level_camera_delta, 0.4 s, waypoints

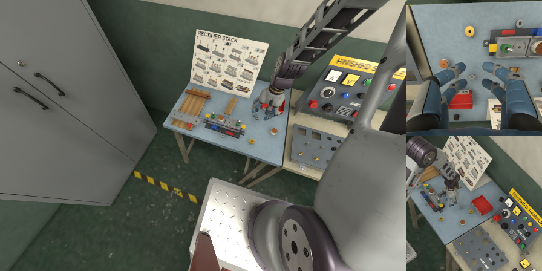R 279 537 415, 0 100 1, -93 -1 36, 30, tips 19 -23 147, 18 23 147, -18 23 146, -18 -23 147. Camera 1502, 0 88 48, 100 0 0

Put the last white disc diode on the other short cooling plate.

R595526483499499499501t500499499i500500500m500500500r500500500
